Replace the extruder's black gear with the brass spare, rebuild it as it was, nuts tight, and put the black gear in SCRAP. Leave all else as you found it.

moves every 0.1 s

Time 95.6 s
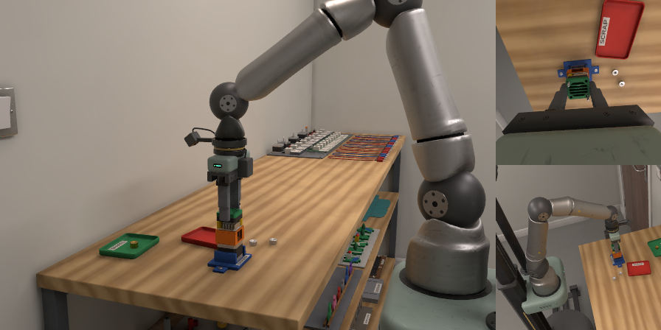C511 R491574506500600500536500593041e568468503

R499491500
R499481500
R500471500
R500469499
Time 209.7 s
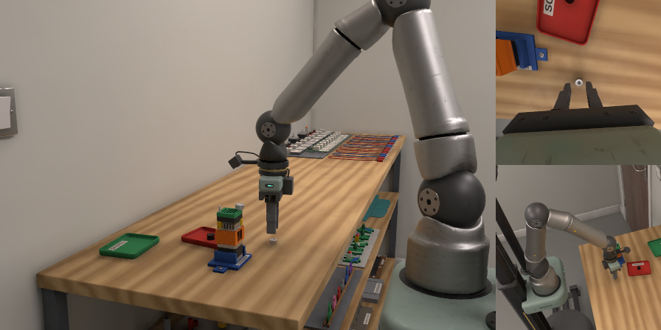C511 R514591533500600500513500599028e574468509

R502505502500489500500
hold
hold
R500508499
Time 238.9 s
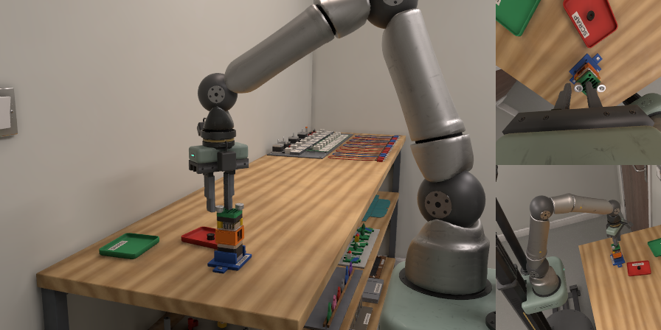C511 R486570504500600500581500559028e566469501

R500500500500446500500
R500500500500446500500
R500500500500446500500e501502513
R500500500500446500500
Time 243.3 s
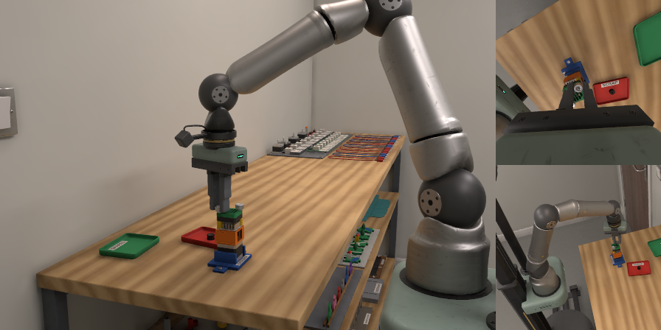C511 R486570504500600500430500572017e567472514

R500507500500555500500
R500507500500555500500
R500506500500556500500
R501505500499556500500
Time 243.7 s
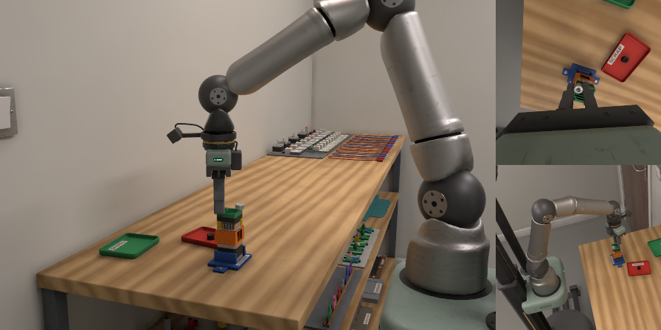C511 R486570504499600500506500600017e566470506

R501504500499556500500
R501504500500556499500e497499494
R500503500500556499500
R500503500500556500500
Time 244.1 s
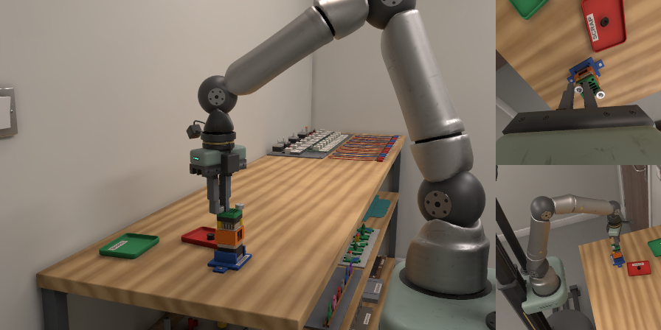C511 R486571504500600500578500562017e565469502

R501503499500556500500
R501503499500556500500
R501503499499556500500
R500503498499555500500
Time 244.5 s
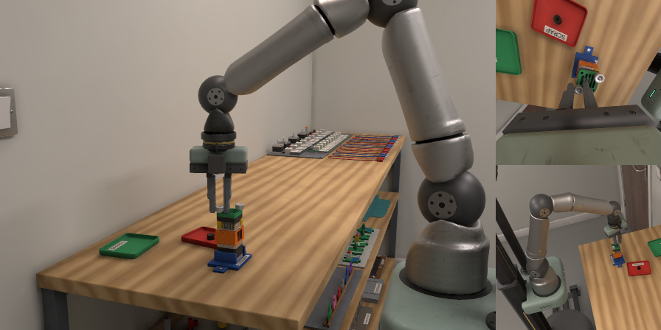C511 R486571504500600500599500484017e565468498

R500503498500556500500
R499503498500556500500
R499503498500556500500e499500497
R499503499500556500500
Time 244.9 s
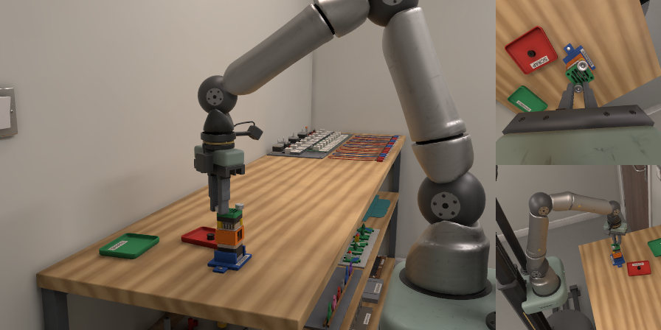C511 R486571504500600500554500416017e564468495

R500503500500556500500
R501503500500543500500
R501503500500521500500
hold
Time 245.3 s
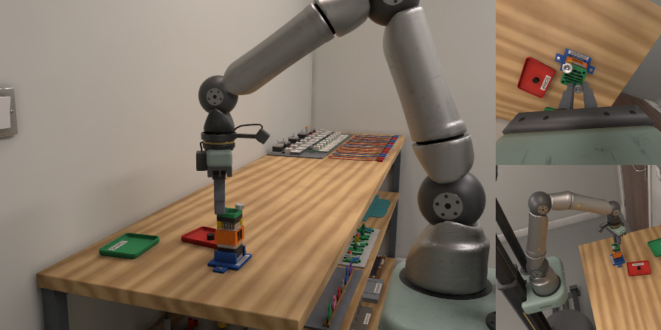C511 R486571504500600500508500400017e564468494

hold
R500503500500501500511
hold
hold
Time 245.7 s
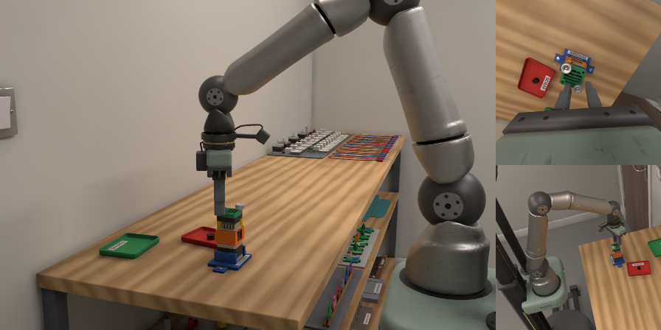C511 R486571504500600500507500400027e564468494

hold
R500502501
R500495501
R500485501
R501474500
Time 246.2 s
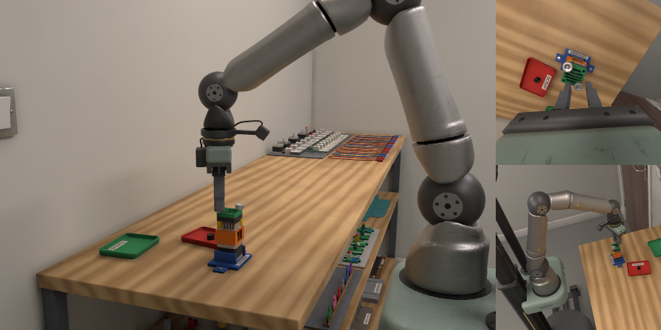C511 R486568504500600500507500400028e566467493

R500468500
R500469500
R500473500
R500479500
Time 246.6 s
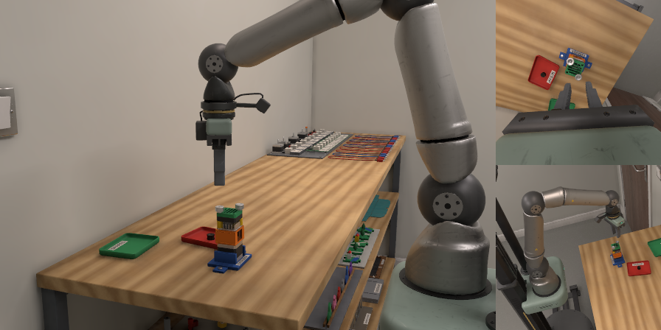C511 R486554504500600500507500400028e571466491

R500486500
R500493500
R500498500
hold
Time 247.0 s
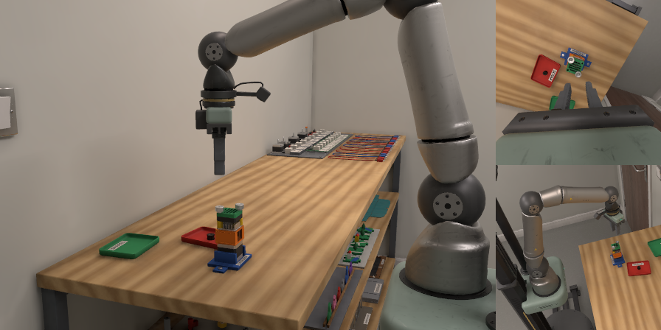C511 R486550504500600500507500400028e572465490

hold
hold
hold
hold
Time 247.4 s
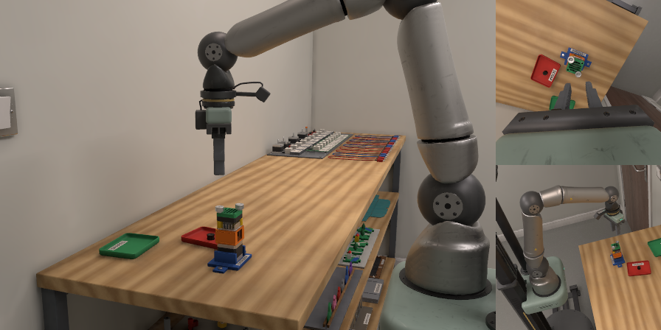C511 R486550504500600500507500400028e572465490

hold
hold
hold
hold
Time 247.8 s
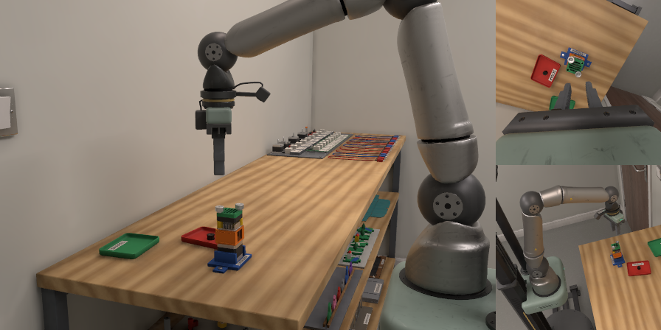C511 R486550504500600500507500400028e572465490

done
